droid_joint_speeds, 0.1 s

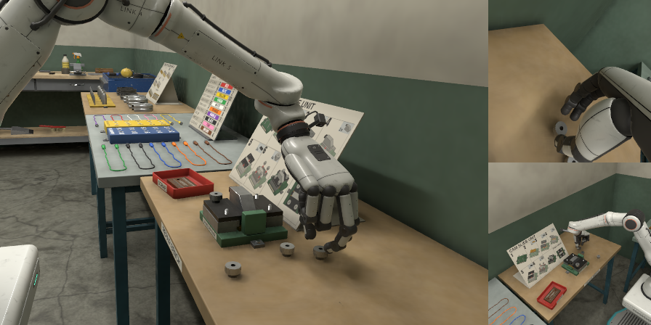R joints -11 32 86 -63 76 81, 709 -1 47, -1 0 -100, 32 -95 0, 38, tips 21 37 177, 34 96 178, 9 96 178, -14 57 94, -30 56 84. Torso joints 457. Base. Camera 316 -655 389, 32 91 -26, 95 -32 4

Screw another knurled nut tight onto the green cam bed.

[-0.01, 0.06, 0.04, 0.00, -0.09, 0.12, 0.72, 0.000, 0.000, 0.000, 0.000, 0.000, 0.000, 0.000, 0.000, 0.000, 0.000, 0.000, 0.000, 0.000, 0.000, 0.000, 0.000, 0.000, 0.000, 0.00]
